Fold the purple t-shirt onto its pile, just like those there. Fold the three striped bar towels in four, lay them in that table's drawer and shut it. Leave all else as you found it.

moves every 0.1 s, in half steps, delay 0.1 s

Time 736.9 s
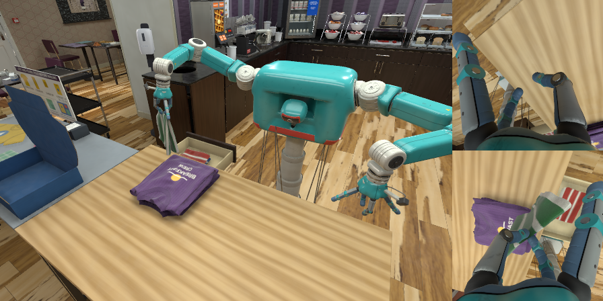C533 R420622517484599496589516542001t500495622i596500608m500509623r405500610e461561584 L612654385500600500471500404027t500520623i594500610m500480623r404500609e681592405

R490518566500530496500
R492520570498530497500
R495522570498530497500
R501526572499530494500
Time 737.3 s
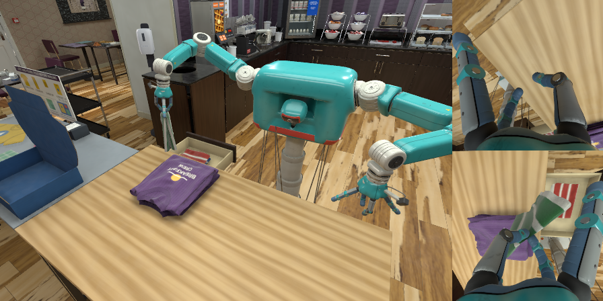C533 R418627531486599499597514520001t500495622i596500608m500509623r405500610e468556589 L612654385500600500471500404027t500520623i594500610m500480623r404500609e681592405

R502530573499530494500e526488520
R503532572500530496500
R506534573498530497500
R510536576498530497500
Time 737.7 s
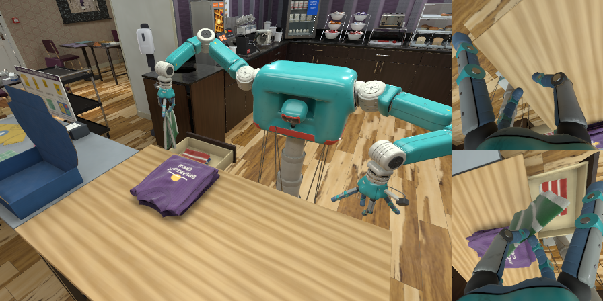C533 R418634547490600500599510497001t500494622i596500608m500509623r405500610e473553593 L612654385500600500471500404027t500520623i594500610m500480623r404500609e681592405

R513536573500528496500
R516534570500528496500
R515530561500524496500
R512524548499518498500
